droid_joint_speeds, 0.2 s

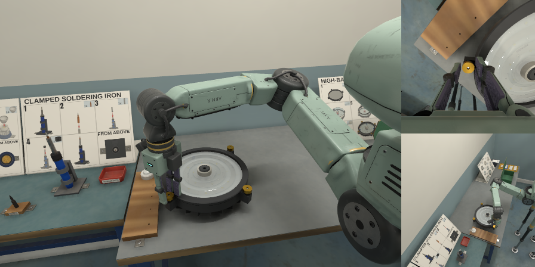R joints 3 109 -81 112 -69 91 64, 467 367 98, 0 0 -100, 74 -67 0, 31. Torso joints 588. Base. Camera 51 324 493, 88 -11 -47, -14 -99 -4

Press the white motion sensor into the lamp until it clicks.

[0.00, 0.00, 0.00, 0.00, 0.00, 0.00, 0.00, 0.70, 0.000, 0.000, 0.000, 0.00]
